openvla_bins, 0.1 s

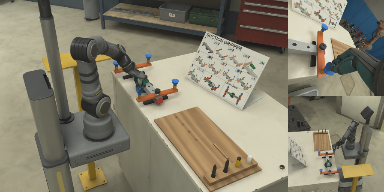R -21 -43 1553, 0 82 57, 96 17 -23, 0, tips 13 34 105, 20 42 105, 5 42 106. Base. Camera 1885, 1 -82 -57

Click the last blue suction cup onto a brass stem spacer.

128 130 129 128 128 128 0 128 131 127 127 126 127 128 126 127 128 128 128
